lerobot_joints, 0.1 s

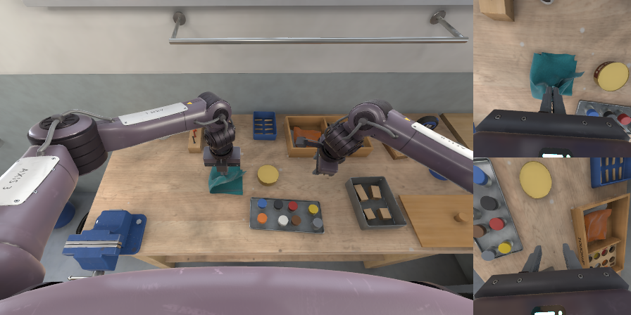R joints 53 55 -66 101 -74 -32 45, 500 -268 136, 25 -4 -97, 95 -17 26, 42. L joints 71 16 -92 74 -76 -17 146, 500 42 95, 4 0 -100, 0 -100 0, 2. Torso joints 920. Base. Head 0 56. Camera 128 -2 739, 55 0 -83, 0 -100 0
{"right_j1.pos": 52.8, "right_j2.pos": 55.3, "right_j3.pos": -66.0, "right_j4.pos": 100.5, "right_j5.pos": -74.5, "right_j6.pos": -32.4, "right_j7.pos": 45.0, "right_grip.pos": 38, "left_j1.pos": 70.7, "left_j2.pos": 15.9, "left_j3.pos": -92.1, "left_j4.pos": 73.7, "left_j5.pos": -75.8, "left_j6.pos": -17.4, "left_j7.pos": 145.7, "left_grip.pos": 2, "t1.pos": 920.0, "forward.pos": 0.0, "left.pos": 0.0, "turn_left.pos": 0.0, "pan.pos": 0.0, "tilt.pos": 56.0}

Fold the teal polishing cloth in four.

{"right_j1.pos": 52.8, "right_j2.pos": 53.7, "right_j3.pos": -65.3, "right_j4.pos": 99.4, "right_j5.pos": -74.1, "right_j6.pos": -29.6, "right_j7.pos": 43.4, "right_grip.pos": 31, "left_j1.pos": 70.7, "left_j2.pos": 15.9, "left_j3.pos": -92.1, "left_j4.pos": 73.7, "left_j5.pos": -75.8, "left_j6.pos": -17.4, "left_j7.pos": 145.7, "left_grip.pos": 3, "t1.pos": 920.0, "forward.pos": 0.0, "left.pos": 0.0, "turn_left.pos": 0.0, "pan.pos": 0.0, "tilt.pos": 56.0}
